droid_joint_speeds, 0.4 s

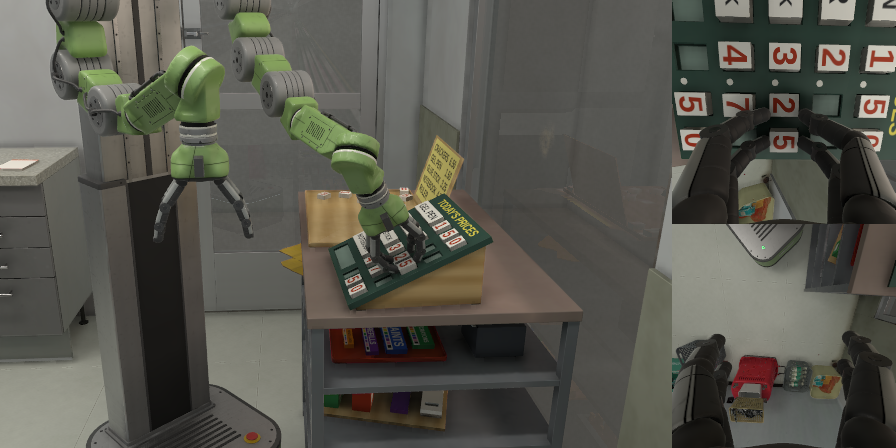R joints 4 -16 75 53 120 148 62, 494 -230 210, 0 0 -100, 61 80 0, 126, tips 18 -74 147, 18 74 147, -18 74 147, -18 -74 147. L joints -18 32 25 25 120 103 42, 632 141 92, 11 46 -88, 57 70 43, 30, tips 18 23 147, 18 -23 147, -18 -23 147, -18 24 147. Torso joints 847. Base. Camera 1356 -819 565, -65 69 -32, 73 69 1

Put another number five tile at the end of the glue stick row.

[0.00, 0.00, 0.00, 0.00, 0.00, 0.00, 0.00, 0.00, 0.000, 0.000, 0.000, 0.000, 0.000, 0.000, 0.000, 0.000, 0.000, 0.000, 0.000, 0.000, 0.03, -0.12, 0.09, 0.09, 0.06, -0.03, -0.07, 0.76, 0.000, 0.000, 0.000, 0.000, 0.000, 0.000, 0.000, 0.000, 0.000, 0.000, 0.000, 0.000, 0.000, 0.000, 0.000, 0.000]
